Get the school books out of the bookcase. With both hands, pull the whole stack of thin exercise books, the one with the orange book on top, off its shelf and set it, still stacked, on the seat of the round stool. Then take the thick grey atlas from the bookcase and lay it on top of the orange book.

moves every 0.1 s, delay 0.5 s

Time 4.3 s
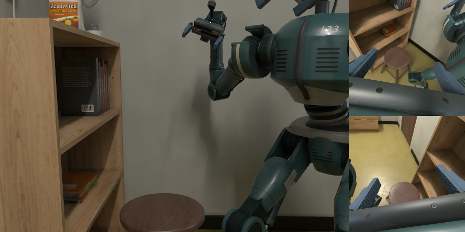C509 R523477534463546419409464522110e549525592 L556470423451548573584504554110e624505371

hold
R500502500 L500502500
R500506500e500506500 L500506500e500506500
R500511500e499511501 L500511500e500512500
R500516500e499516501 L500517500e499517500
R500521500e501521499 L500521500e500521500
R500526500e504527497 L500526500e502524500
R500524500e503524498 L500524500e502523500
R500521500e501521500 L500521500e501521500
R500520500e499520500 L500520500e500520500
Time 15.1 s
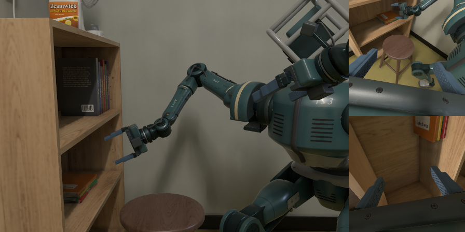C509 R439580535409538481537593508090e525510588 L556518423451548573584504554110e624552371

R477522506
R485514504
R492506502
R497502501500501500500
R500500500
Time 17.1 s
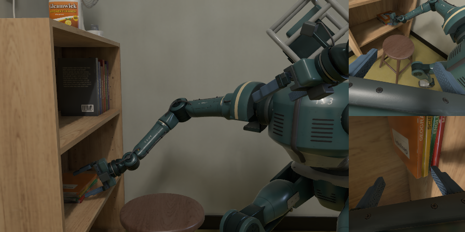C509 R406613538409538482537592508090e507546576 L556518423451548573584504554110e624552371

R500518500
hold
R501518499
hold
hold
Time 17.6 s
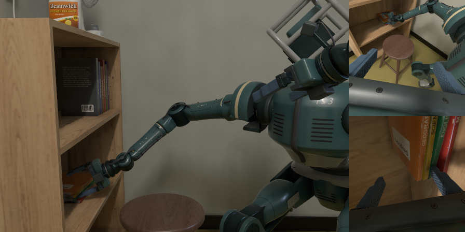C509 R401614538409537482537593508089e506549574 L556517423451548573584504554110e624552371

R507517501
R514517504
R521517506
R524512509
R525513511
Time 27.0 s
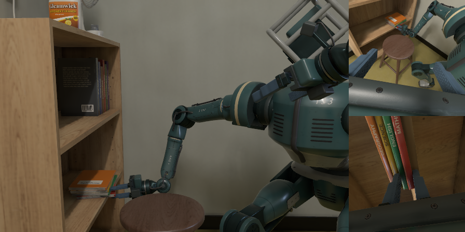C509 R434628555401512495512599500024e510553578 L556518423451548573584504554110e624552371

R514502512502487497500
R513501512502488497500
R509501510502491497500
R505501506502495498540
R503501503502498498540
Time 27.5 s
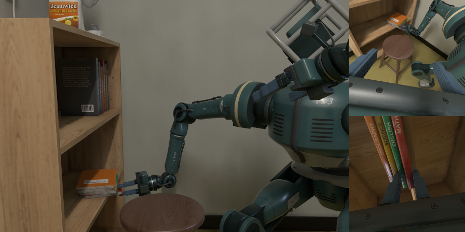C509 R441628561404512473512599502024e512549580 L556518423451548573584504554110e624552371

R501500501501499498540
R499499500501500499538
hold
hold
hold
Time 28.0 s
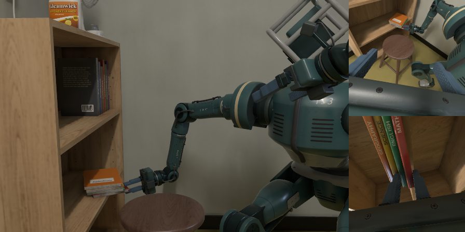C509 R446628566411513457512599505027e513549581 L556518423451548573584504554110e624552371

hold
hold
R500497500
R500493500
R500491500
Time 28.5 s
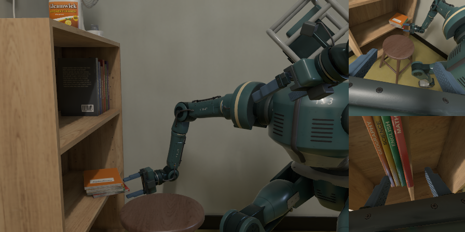C509 R447629566411515456513599507072e513548582 L556518423451548573584504554110e624552371

R500493500
R500496501
R500499500
hold
hold
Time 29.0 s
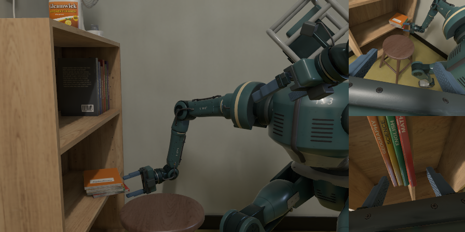C509 R446627566411515457513599507074e513546582 L556518423451548573584504554110e624552371

R498500500500503501500
R495500499500506502500
R491500498499511503500
R488499498499515504500
R487500498499517504500
R487500498499518504500
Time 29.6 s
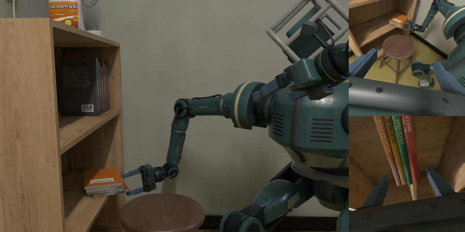C509 R446625566411515457513599507074e513544582 L556518423451548573584504554110e624552371

R487500498499518504500
R488499498500518504500
R488499498500518505500
R489500498499516504500
R492500499499512503500
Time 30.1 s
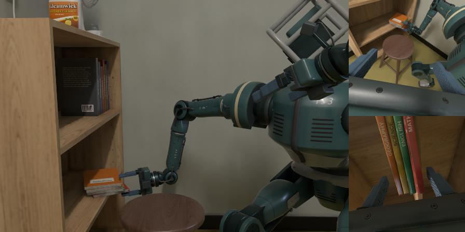C509 R441625566402509480509600503074e512547581 L556518423451548573584504554110e624552371

R495499499500509502500
hold
R499500500
hold
R500501500500500500460
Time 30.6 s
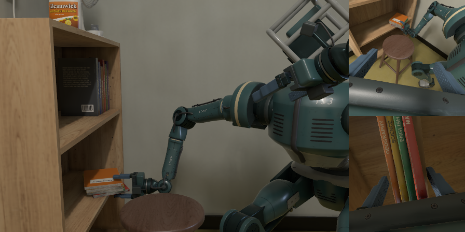C509 R435625565401502511502600500074e511554578 L556518423451548573584504554110e624552371

R500500500500500500460
R500500500500500500460
hold
hold
hold
hold
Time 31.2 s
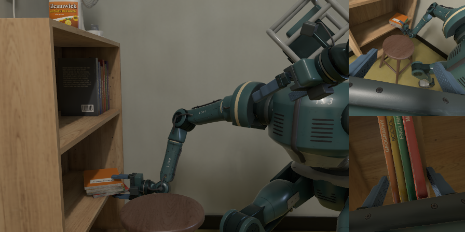C509 R434625564401501517501600500073e511556577 L556518423451548573584504554110e624552371

hold
hold
hold
hold
hold
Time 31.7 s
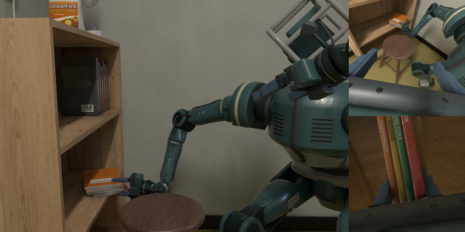C509 R434625565401500517500600500047e511557577 L556518423451548573584504554110e624552371

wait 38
R501499500501499499500 L500502499500500499500
R503498501501497498500 L501506497499501496500
R507496503499494497500 L502513495498503491497
R511494505497490497500 L503519492498504487500
R514491507496487497500 L503524490497505484500
R517489508495484496500 L503526489497506482500
R517488510495483495500 L503526489497506481496e495493500
R517489510495483495500 L504525488496505482500e501486497
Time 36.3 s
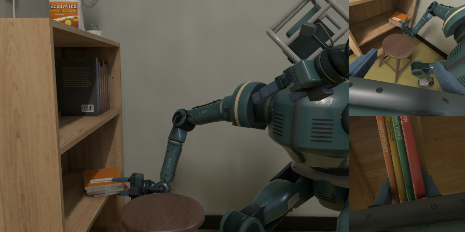C509 R434625565401501516501600499047e511556577 L556519423452549573584502554110e624552371

R516489508495484495500 L504524488496505482500e505480495
R515488506495484495500 L504524488496505482500e504479496
R514487503495484494500 L503525488497505482496e500481498
R514487499495484493500 L503525489497505482500e496484500
R513487495495485493500 L501525491498504482497e494484501
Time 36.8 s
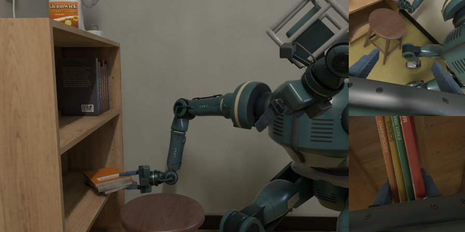C509 R442620569401507490508599493047e512543582 L557531418477564573586479546103e622550371

R512486493496485492500 L498525494499502482500
R511486490496485492500 L494526498500498482500e488488503
R510487488496484492500e504486502 L490527502502495482500e487489505
R509489483496485494500e503489501 L486524507503492484495e485499506
R508491478497487495500 L482523512505489486500
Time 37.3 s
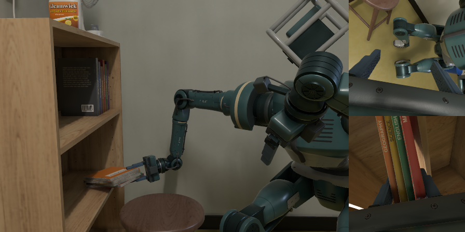C509 R450614571410514460521597487047e513533583 L559545412507571570579453539099e622540369

R506493473498489497500 L479520516506486489500
R504495471499491498500 L476517518506484491500
R504496469499491499500 L476515520506484493500
R504496469499491499500 L476514521506483494500
R503496469499491499500 L475513521506483494496
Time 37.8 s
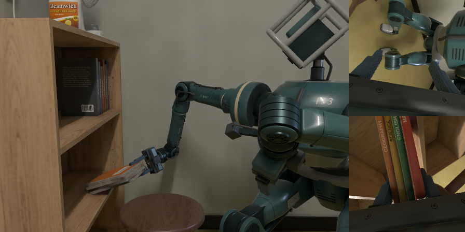C509 R456608565428522435538592488047e514525583 L555558412527564572558429541091e615536372

R502496469499491499500 L475512520506483495500
R502497469499492499500 L475513520506482495496
R502497469499492499500 L475513519507482495500
R502497470499492499500 L475513519507483494500
R502498471499491499500 L475513519506483494500
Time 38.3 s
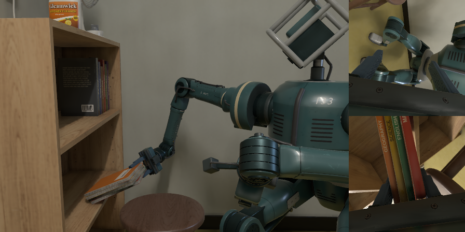C509 R458606549441524423545589494047e513522582 L543567422514551585532417545091e611544374

R501499472499492500500 L475513519506482495497
R501500474499492500500 L475514519506482495500
R501500474499492500500 L475514519506483495500e498509504
R501500474499492500500 L475513518506483494500
R501500474499492500500 L475513517507483494500
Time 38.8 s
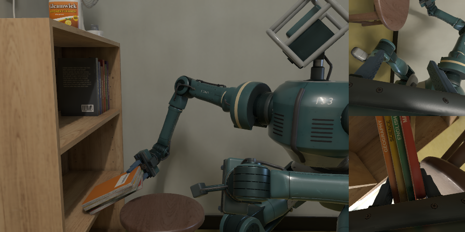C509 R459605533455526415547588501047e513521582 L530574433491540591509409541085e610552376

R501500474499492500500 L475514517507482495500
R501500474499492500500 L475514518506482495496
R501500474499492500500 L476514517506483494500
R500501474499492499500 L476514517506483494500
R500501474499493499500 L475515516506482494500
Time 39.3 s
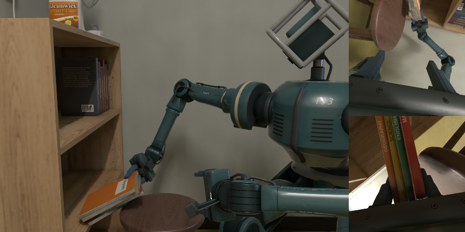C509 R460605518467525409546588508047e512525582 L516581443466532588487405530082e608557379

R500501474499493499500 L475514516506482495497
R501501473500492499500 L476514516506483495500
R501500476500493499500 L476515516506483494500
R501500483499495498500 L476514515506483494500
R500500490499497498500 L480511512504485496500
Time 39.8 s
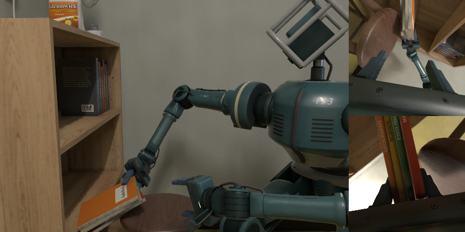C509 R460605504481525405544589514047e511533581 L503589453443527577470405511078e604562383

R501500495 L486509508503489497500
L491505505502493498500
hold
hold
hold
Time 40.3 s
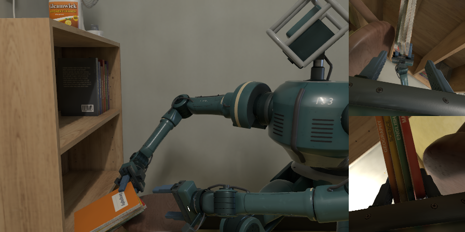C509 R460605492491525404540589520047e510542580 L490596462424526559460409489075e594561391

hold
hold
hold
hold
hold
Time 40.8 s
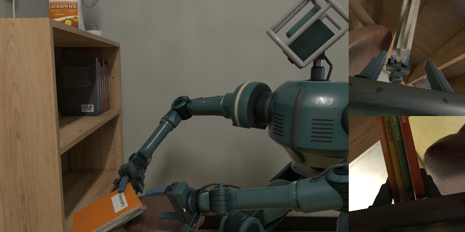C509 R460605491492525403540590520047e510543579 L486599465418527551459411481075e589558395

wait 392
R500499495
R499498489500500497500 L499501501
R499497486500499496500 L493503502501502500500
R499498488 L486506504502503499500
R500499492 L481509507502503499500
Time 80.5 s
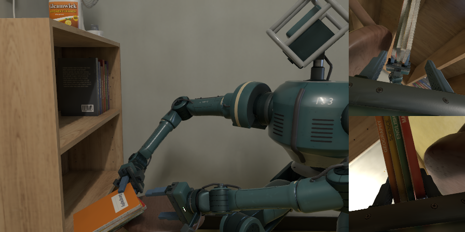C509 R460605491493524403540589520047e510544579 L486599465419527551459411481075e589558395

L478509510502503499500
L478509511
L480508513501501500500
L480507514
L481506514
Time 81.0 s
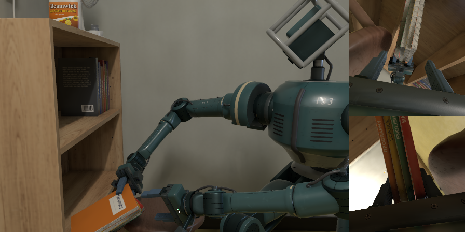C509 R459604486493526404542588520047e509545578 L482601466420527554457412481075e588562398

L483505512
L486504509
L492503505
L498501502
hold
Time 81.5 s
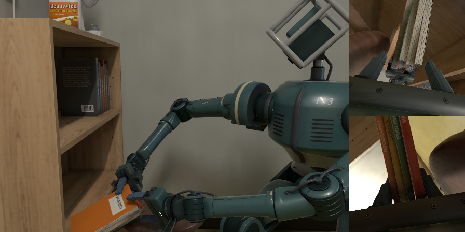C509 R459604486493526404542589520047e509545578 L470605473422526557456412480075e582571414

L500500500500500500460
L500500500500500500460
L500500500500500500460
L500500500500500500468
hold
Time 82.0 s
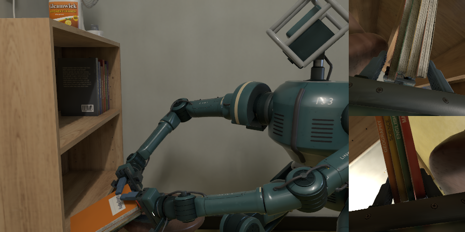C509 R459604486493525404542589520047e509545578 L466607476422526557456412480075e579572426

R502500500500499498500
hold
R502500500
hold
hold
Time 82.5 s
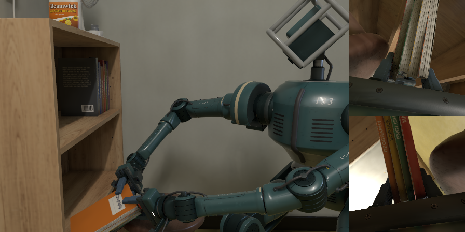C509 R459604486493525403542588520047e509545578 L466607476422526557456412480048e579572426

hold
hold
hold
hold
hold
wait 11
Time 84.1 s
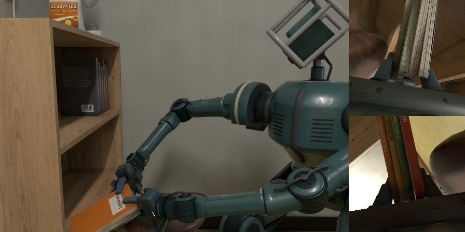C509 R459604486493525404542588520046e509545578 L466606476421525556457412480047e579572425

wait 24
L500500500499500499500
R503497501499500500500 L501498501498500500500
R505493502498500502500 L502495502497501502500
R508485503497500505500 L504487502496501505500
R511477504495499509500 L508479504494501509500
R518475507494498511500 L514477507493501511500
R524478510495499511500 L520480510494502510500
R531483512497499508500 L526486512496503507500
R535489514498499505500e509474507 L530491514497503504500
R537493515499499503500e509477505 L532496516498504502500
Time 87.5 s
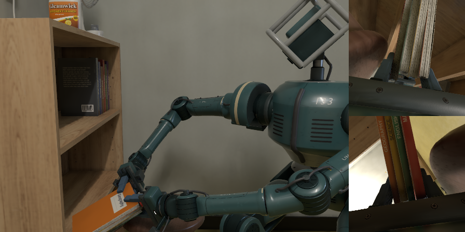C509 R461602487491524403541589518046e509542579 L467604477421524557459410482046e580572422

R537494515499499503500e508478503 L532498516498504501500
R538496515e507480502 L532500515498504501500
R537496514499498502500 L531499515498504501500
R536497514499499502500 L530501515498505501500
R536498514 L530502515498505500500
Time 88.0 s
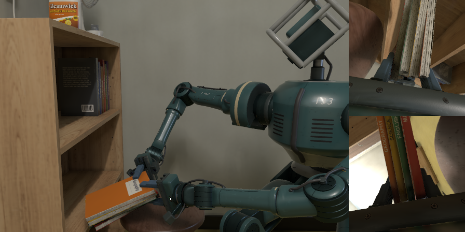C509 R473594493484516403530595510046e513528583 L479596482419517557471405488046e584569409

R536498513500498501500 L529502514498504500500e500490493
R535499513500499501500 L529503514497504500500
R533500512499499501500 L527505514497504500500
R531501511499498501500 L524506513497504500500
R524504507500497501500 L518509509
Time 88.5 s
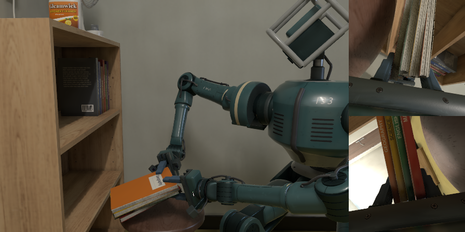C509 R491594502478515404530595508047e517518584 L497595491422517561471405490046e587566402

R517507503500497500500 L510512506498503500500
R510508501 L504513503497502499500
R506506499 L500510501
L498507500
hold
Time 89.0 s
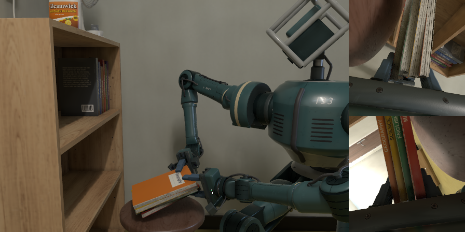C509 R507595509474516405531595507047e518515584 L512596498426517565470405491046e588564399

hold
L498502500
hold
hold
hold
